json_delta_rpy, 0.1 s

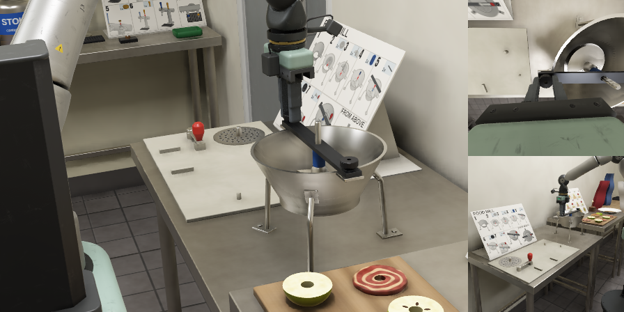R 304 -482 995, 0 0 -100, -100 -8 0, 25. Base. Camera -955 -28 1434, 90 -24 -36, -29 -96 -7

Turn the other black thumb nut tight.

{"arm": {"position": {"x": 0.4, "y": 0.3, "z": -0.1}, "rotation": {"roll": 0.0, "pitch": 0.0, "yaw": -12.0}, "grip": 0.18}}
